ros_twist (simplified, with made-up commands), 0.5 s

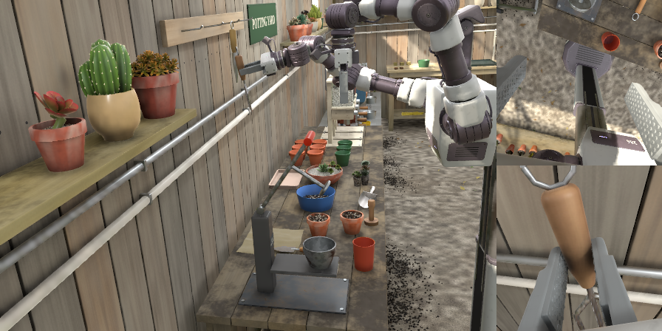R 803 -111 1584, 98 6 -20, 11 -97 23, 25. L 431 210 1536, 0 0 -100, 0 -100 0, 104. Camera 456 1628 1807, 18 -93 -32, -98 -17 -8

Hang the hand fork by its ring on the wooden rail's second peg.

right_twist: {linear: {x: 0.010, y: -0.030, z: 0.097}, angular: {x: 0.40, y: -0.21, z: -0.08}}
right_gripper: {position: 0.000}
left_twist: {linear: {x: 0.000, y: -0.001, z: 0.000}, angular: {x: 0.00, y: 0.00, z: 0.00}}
left_gripper: {position: 0.104}
